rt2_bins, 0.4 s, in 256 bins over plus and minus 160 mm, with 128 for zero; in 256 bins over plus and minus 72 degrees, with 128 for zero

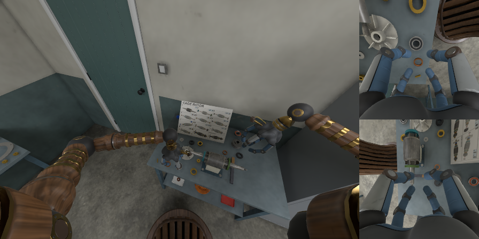R 495 -402 286, 0 42 -91, 40 -83 -39, 41, tips 0 -31 179, 31 0 179, 0 30 179, -30 0 179. L 482 39 99, -2 -3 -100, -88 -47 3, 62, tips 0 41 179, 41 0 179, 0 -41 179, -41 0 179. Base. Head 0 46. Camera 116 -3 895, 69 0 -72, 0 -100 0

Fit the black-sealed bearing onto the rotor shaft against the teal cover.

0 128 128 128 128 128 128 200 128 128 128 128 128 128 128 128 128 128 128 128 126 102 104 131 126 123 174 128 128 128 128 128 128 128 128 128 128 128 128 128 128 128 128 128
